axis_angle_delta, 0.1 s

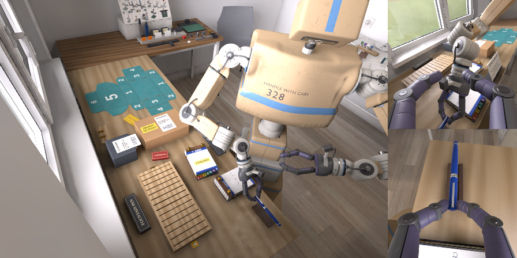R 414 -44 55, 42 50 -75, 76 -65 -1, 6, tips 0 -11 145, 0 11 146. L 368 -2 271, -5 -97 -23, -99 8 -11, 29, tips 0 23 146, 0 -23 147. Base. Camera 926 -234 914, -68 -13 -72, -25 96 7

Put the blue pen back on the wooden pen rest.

right position: -0.1 0.1 -0.9; rotation: -0.53 -0.04 -0.85 1.6; gripper: 0.0; thumb: 0.0 2.6 -1.5; index: 0.0 -3.8 -2.6
left position: 0.0 -0.1 0.0; rotation: 0.66 -0.34 -0.68 0.1; gripper: 3.0; thumb: 0.0 0.0 0.0; index: 0.0 0.0 0.0
